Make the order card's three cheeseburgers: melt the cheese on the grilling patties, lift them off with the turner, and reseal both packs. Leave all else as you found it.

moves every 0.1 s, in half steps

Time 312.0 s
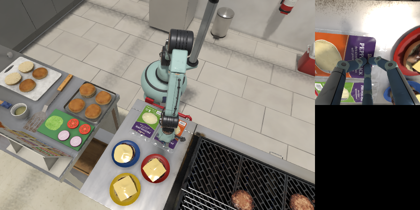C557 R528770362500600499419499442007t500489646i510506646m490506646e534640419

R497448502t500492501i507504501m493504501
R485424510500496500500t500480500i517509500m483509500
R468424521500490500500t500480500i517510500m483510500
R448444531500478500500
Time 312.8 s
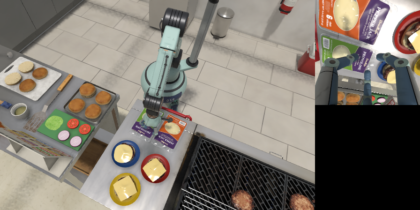C557 R506750375500600499440499420050t500467647i528516647m471517647e528630437

R418482550501466502500
R418484550503466501500
R420484546503468501500
R432486539501474502500
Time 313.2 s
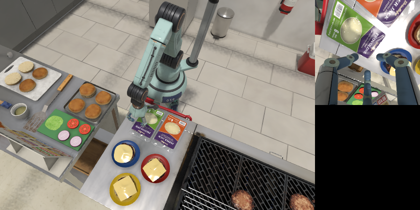C557 R489746385501600499461500408050t500467647i528516647m471517647e523628443

R452488529501480502500
R475494516
hold
hold
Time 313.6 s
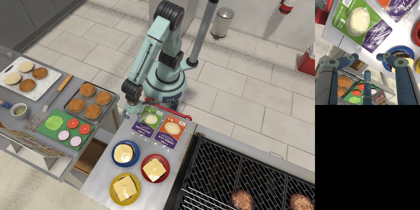C557 R484745388500600500467500406050t500467647i528517647m471517647e522627445

hold
hold
B496496500
B488489500
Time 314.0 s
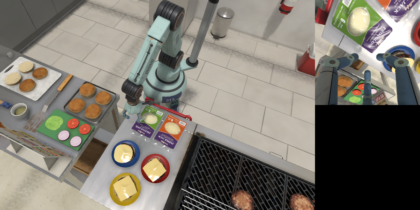C557 R483745388500600500467500406050t500467647i528517647m471517647e521628445

B479481500
B472474499
B467470499
B465468499
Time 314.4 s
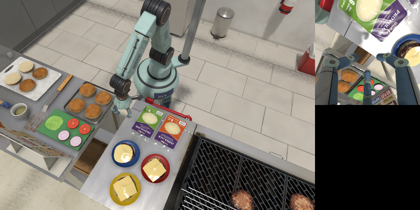C557 R467745396500600500466500406050t500467647i528517647m471517647e508628452

B466469499
B469472500
B476478500
B483484500
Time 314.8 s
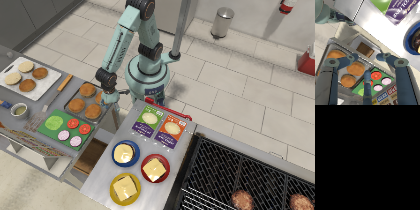C557 R452745404500600500466500406050t500467647i528517647m471517647e492628460

B491492499
hold
hold
hold
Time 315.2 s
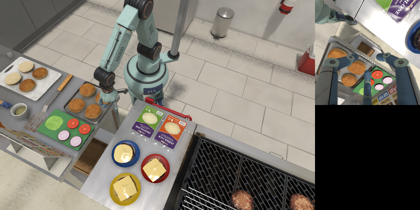C557 R451745405500600500466500406050t500467647i528517647m471517647e489627461

hold
hold
hold
hold
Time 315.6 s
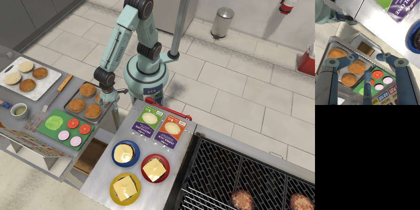C557 R451745405500600500466500406050t500467647i528517647m471517647e489628461

R488504493500488500500t500496500i504502500m497502500
R474506486497474499500
R466508481496466498500
R465510480496462498500
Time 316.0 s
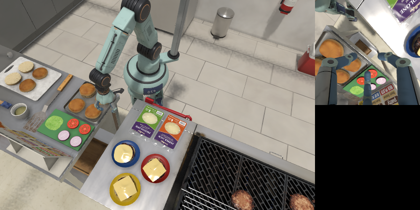C557 R445746402501600498485498401057t500463647i532518647m469518647e486629459

R465510480497462499500
R464508481497462499500
R464508481496462498500
R463510479494462499500
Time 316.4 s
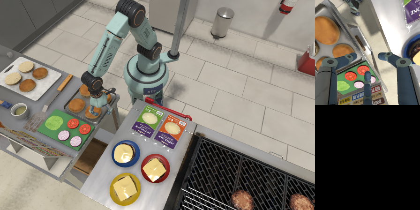C557 R438748397503600496514496401058t500463647i532519647m468518647e480632454

R463510479496462501500
R463508479497462499500
R464508478496462498500
R464510481496462498500
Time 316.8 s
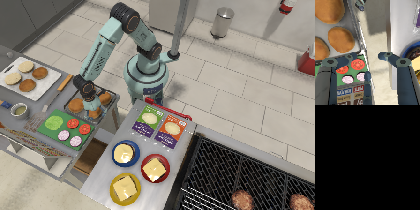C557 R430750392506600495541493409058t500463647i532519647m468518647e474636450

R464510481496462498500
R464510478496462501500
R463508479496462501500
R463508479496462498500
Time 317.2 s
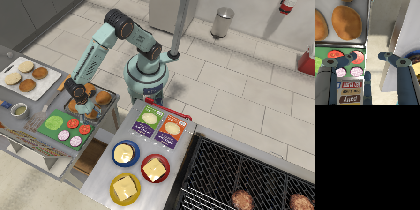C557 R422752388508599494565490425058t500463647i532519647m468518647e468641445

R463510479496462498500
R463510479496462501500
R465508480496462501500
R465508480496464498500
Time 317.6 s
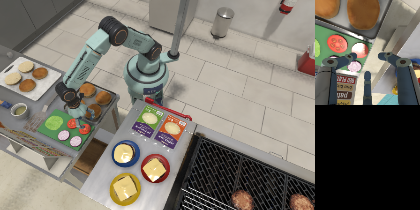C557 R414754383511599494584487447058t500463647i532519647m468518647e461648441

R473508484497472499500
R481506489497480499500
R490502495
R496500498500496500500
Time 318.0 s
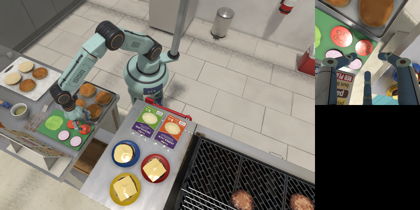C557 R410755381513599494590486458058t500463647i532519647m468518647e457652439

hold
R500500500
hold
hold
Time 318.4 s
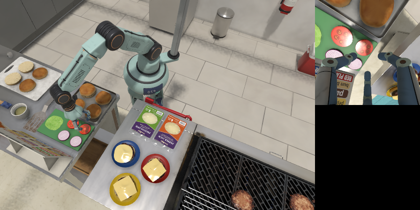C557 R410755381513599494590486459058t500463647i532519647m468518647e457652439

R508526497502500506500
R516552495506500513500
R520564494508500516500
R520564494506502517500
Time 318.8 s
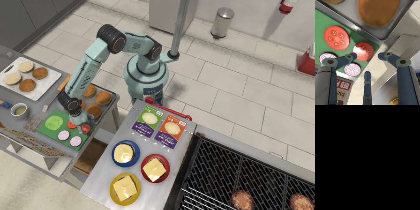C557 R413766380504600499591496458058t500463647i532519647m468518647e459654436

R514552496504502514500
R506536498504500509500
R502528499504500507500
R502524499504500507500
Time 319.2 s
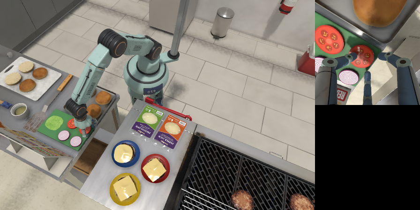C557 R414774380497600502591504458058t500463647i532519647m468518647e460657432

R501514497
R500504500
hold
hold
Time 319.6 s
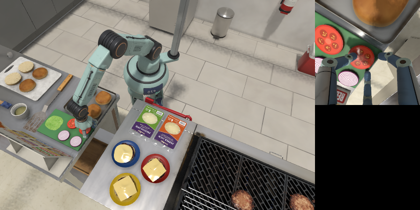C557 R414775380495600503591506458058t500463646i532519647m468518647e461657431

R516504492
R531504485
R537504483
R537506483500500500500
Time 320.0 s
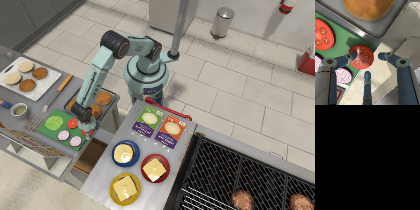C557 R420775377494600503591506458059t500462647i532519647m468518647e463657430

R527510487505500511500t500502500
R522514490510500522500
R519516492514500529500t500503500
R516518492515500531500
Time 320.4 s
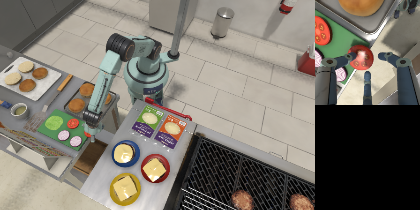C557 R424777376477597511588526459059t500461647i532519647m468518647e470657426

R512518492516500532500
R507516496516500532500t500502500i499499500m501499500
R502516499512500530500t500505499i494497499m506497499
R497512499510500527500t500501500i496498500m503498500
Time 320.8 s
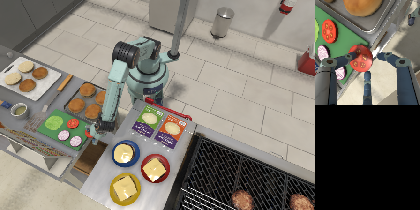C557 R425780375455587520579549463055t500462647i530517646m471517646e476662419

R497508502510500522500t500504499i496498499m504498499
R494506502509500518500t500501500i497498500m502499500
R494504502508500516500t500503499i497498499m503498499
R494502502506500513500t500504500i497498500m503498500
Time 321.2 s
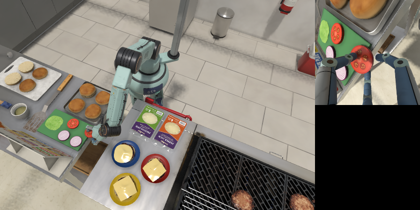C557 R423780376444579525572561467049t500464646i526515646m474515646e479666416

R495500503505500511500
R495500503504500509500t500509501i497499501m503498501
R497498502504500507500t500504501i497498501m503498501
R497498502503500505500t500505500
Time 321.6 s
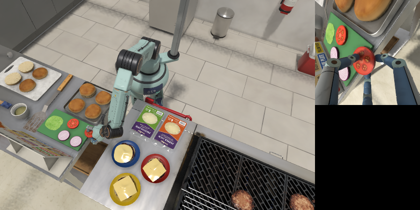C557 R422780377440575528568567469040t500470647i523513647m477513647e480668414

Rt500502499m501499499
Rt500506498i494497498m506497498
Rt500504500i499500500m501500500
Rt500504499i496498498m504498499
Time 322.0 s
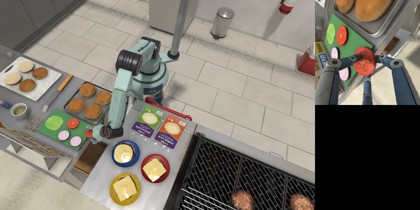C557 R422780377439574528567567469034t500472647i520512646m480512646e480668414

R499500498t500499500i501500501m498501501
R497498499t500504499i496497499m504498499
R497496502t500505500i499499501m502499501
R497494502
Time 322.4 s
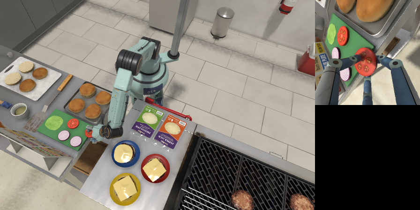C557 R422779377439574528567567469029t500474647i518511646m482511646e480668414

R497492502t500504500i498499501m502498501
R495492503501500502500t500505500
R492490503502500503500t500505500i496497500m504497500
R494488502503500508500t500505500
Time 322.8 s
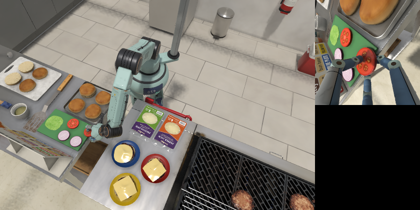C557 R420777377438573529566569469022t500480647i516510647m484510647e480667415

R498486501504500509500t500503500i499499500m501499500
R500474500504500507500t500504498i494496497m506496497
R502458499502500503500t500507497i490494495m510494495
R509438496t500509496i487492493m513493493
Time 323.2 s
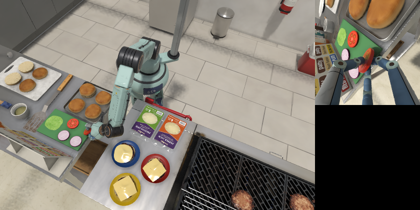C557 R421770377435570530563572471009t500484645i509506644m491506644e481665416

R517424494t500500501i503501501m497501501
R521424491t500501500i501499501m499499501
R519436492t500505498i497497499m502497499
R511462495t500507497i493495497m507495497
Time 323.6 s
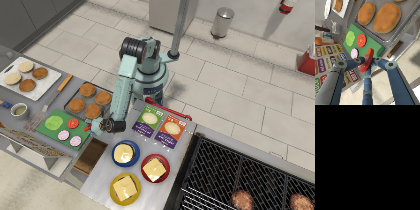C557 R425755375435570530563572471008t500484646i508506645m491506645e485656421

Rt500505498i495496498m505496498
R499498498t500504499i499498499m502498499
Rt500503499i500499500m500499500
Rt500502499i501499500m499499500
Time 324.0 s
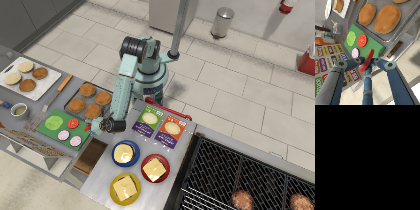C557 R425754375435570530563572471007t500484646i508506645m493506645e486656422

R503500501t500502500i502500501m498499501
R524498489500492500500t500501500
R554496472500482500500i502500501m498500501
R576494460500472500500
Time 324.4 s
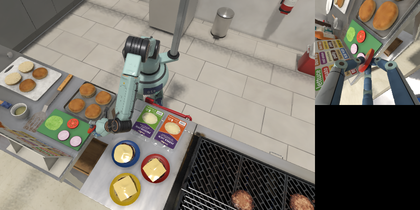C557 R432754371432569524565572477009t500484647i509507645m491506646e489655422

R587492453500468500500
R592492450500466500500
R592492450500468500500
R593492452501468497500
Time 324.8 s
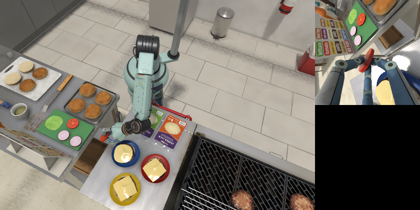C557 R452752360428569507569572494010t500484647i509507646m491506646e500652423

R593492452501466497500
R592492450499466498500
R592492450500466500500
R590490451500466500500
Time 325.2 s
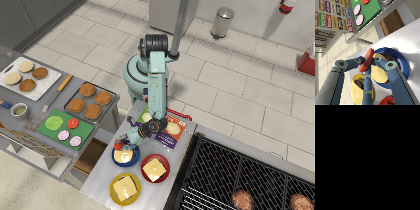C557 R472750349429570489569572512010t500484647i509507646m491507646e509651424

R593492452499466498500
R590492451499468498500
R588492452500468500500i501499501
R590492451500466500500
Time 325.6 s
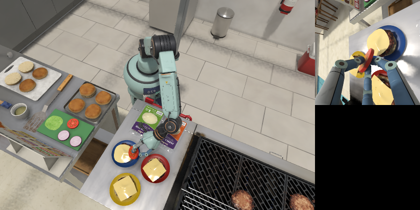C557 R492748339434570472564571528010t500484647i510507646m491507646e517652425

R590492451499466498500
R588494452501466497500
R585496452502466499500
R566516462500474500500
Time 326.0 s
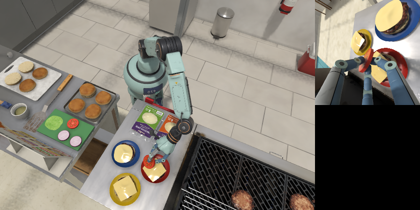C557 R511748328444571457556571543010t500484647i510507647m491507646e523654424

R543542474499484498500
R521556484499492498500
R505556492
R499544498i501500500m498500501
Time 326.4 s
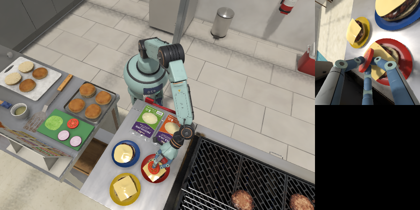C557 R515759325446571455554571546010t500484647i510507647m491507646e526661420

R501528502t500500499i503501500m496501501
R503514505508498490500t500497500i506503500m493503501
R504508507517498479500t500498500i505502500m495502500
R504502507523500473500t500495500i507503500m493503500
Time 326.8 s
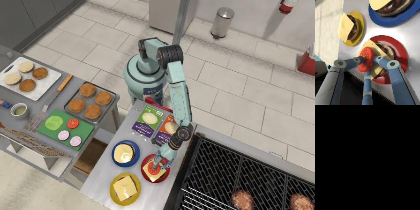C557 R516762326454579460560561552019t500482647i514509646m485509646e525662419

R503502505525500472500t500497500i504502500m496502500
R505500504523500473500t500494500i506503500m494503500
R505500504520500475500t500497500i504502500m497502500
R506502506517500479500t500494500i506503500m495503500
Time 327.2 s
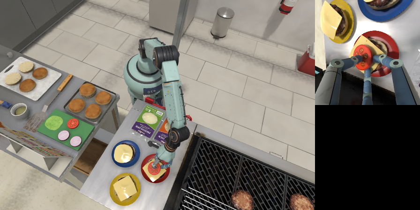C557 R518763327470592474570540560031t500477647i520512646m480512647e520661418

R506502506517500482500t500497500i503502500m497502500
R505502504514500484500t500494500i505503500m495503500
R502502503510500486500m496502500
hold
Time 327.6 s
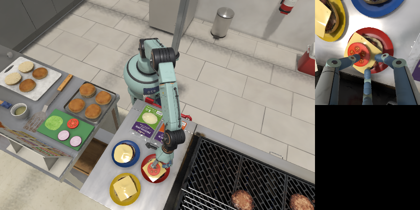C557 R519763329480596482573526563042t500471647i525514646m475514647e517663416

hold
hold
R498464501t500503500i498499500m502499500
R489432505502502499500t500503499i496498499m504498499
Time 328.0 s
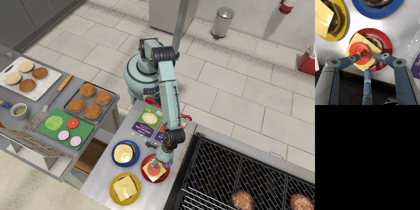C557 R519758329480596483573526563042t500471646i525514646m475514647e517662417

R457436518501508497500t500502500i498499500m502499500
R424462533502512496500t500503499i496498499m504498499
R404484539502514496500t500499500i501500500m499500500
R399498539502516496500t500503499i496498499m504498499
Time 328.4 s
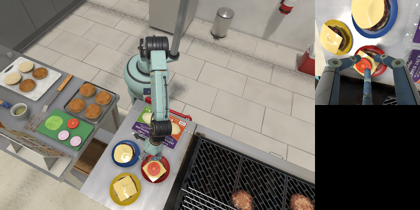C557 R502751335482597485579523556036t500473646i522513646m478513646e510653423

R400502541502516496500t500499501i501501501m499501501
R400502541501516494500
R400502541501516494500i502501501m498501501
R399502542502518496500
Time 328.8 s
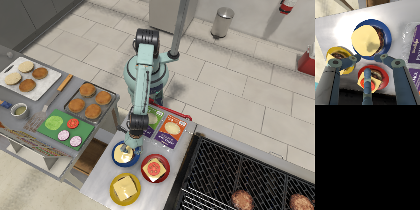C557 R480752344484598488587519546037t500473647i523513647m477513647e499648427

R400502541502516496500
R400502541502516496500
R400504541502516496500
R400502541502516496500
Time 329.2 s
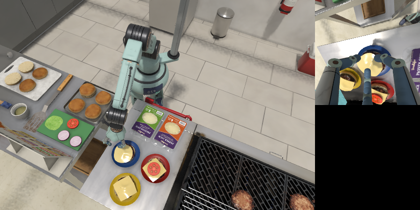C557 R459752353486599491592516535038t500473647i523513647m477513647e490646430

R399502542502516496500
R399502542502516496500
R399504542502516496500
R399504539502516496500
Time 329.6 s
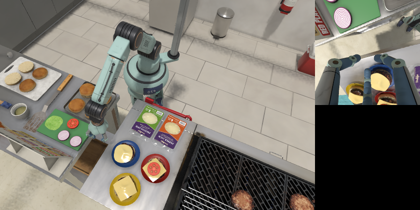C557 R437753362489599494596512524038t500473647i523513647m477513647e479646433

R399502539502516496500
R400502541502516496500
R400502541501516497500
R400502541501516497500
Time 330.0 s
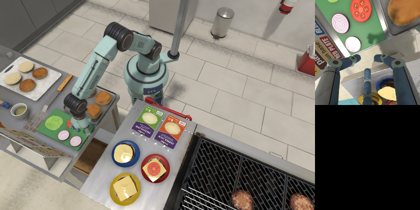C557 R415753371492600496599508513038t500473647i523513647m477513647e468649435

R399502542502516496500
R400502541502516496500
R399502542502516496500
R400502541502516496500
